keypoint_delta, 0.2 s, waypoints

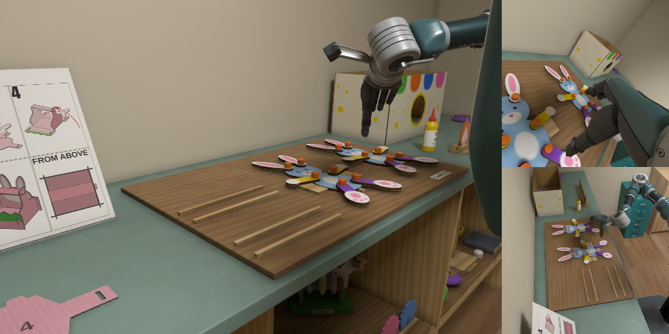R 255 150 857, 1 95 32, 27 -31 91, 96, tips 15 -12 123, 21 101 126, 4 106 125, -12 107 121, -28 104 102. Base. Camera 312, 0 30 95, 100 -1 0

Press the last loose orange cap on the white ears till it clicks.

done
